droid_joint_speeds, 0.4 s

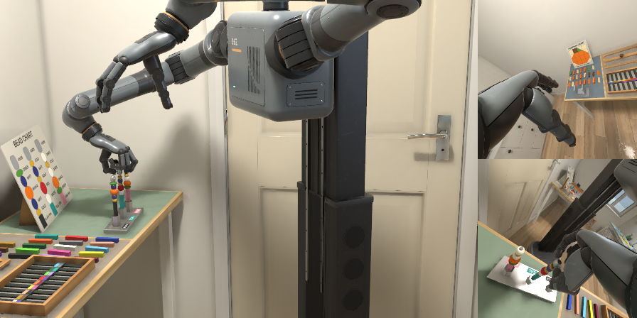R joints 13 73 -28 94 102 -104 -130, 363 -437 154, -6 2 -100, -83 56 7, 10, tips 17 28 107, 26 65 109, 6 44 75, -13 40 66. L joints 77 118 -64 128 -87 56 -143, 464 275 471, 6 -1 -100, -100 0 -6, 96, tips 17 13 122, 29 -106 123, 6 -107 125, -18 -107 121. Torso joints 803. Base. Camera 722 1416 639, -36 -90 -23, -93 38 -2

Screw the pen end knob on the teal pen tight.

[0.00, -0.01, 0.00, -0.01, 0.00, 0.00, 0.00, 0.98, 0.000, 0.005, 0.000, -0.002, -0.014, -0.001, 0.000, 0.000, 0.000, 0.000, 0.000, 0.000, 0.00, 0.00, 0.00, 0.00, 0.00, 0.00, 0.00, 0.00, 0.000, 0.000, 0.000, 0.000, 0.000, 0.000, 0.000, 0.000, 0.000, 0.000, 0.000, 0.000, 0.000, 0.000, 0.000, 0.000]
